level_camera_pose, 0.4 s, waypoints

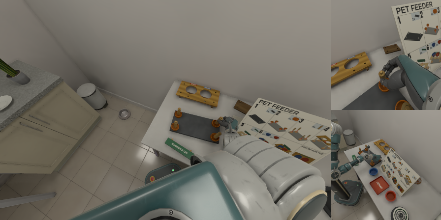R 347 628 293, -23 72 65, 94 -2 35, 13, tips 15 32 125, 23 62 126, 6 58 125, -10 43 56, -22 42 51. Base. Camera 725, 0 86 51, 100 0 0
R587657323477572565594498535013t500500500i500500500m500500500r500500500l500500500 B500500500

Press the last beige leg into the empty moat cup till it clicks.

R587660323477572565594498535000t502512496i499493498m500495498r499500500
